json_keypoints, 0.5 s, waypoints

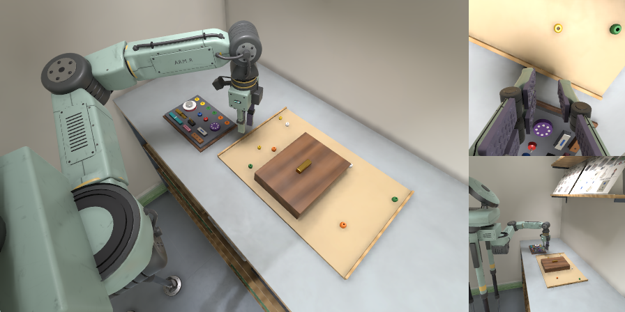R 620 196 86, 0 1 -100, -86 -51 -1, 24. Base. Camera 330 -181 587, 32 48 -81, 81 -59 -3
{"arm": {"points": [619.7, 195.3, 205.9, 639.4, 207.5, 86.0, 601.2, 184.8, 85.7]}, "base": [0.0, 0.0, 0.000]}

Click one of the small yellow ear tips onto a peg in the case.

{"arm": {"points": [642.9, 135.5, 185.4, 658.8, 151.4, 65.4, 626.8, 120.5, 65.4]}, "base": [0.4, -0.4, 0.000]}
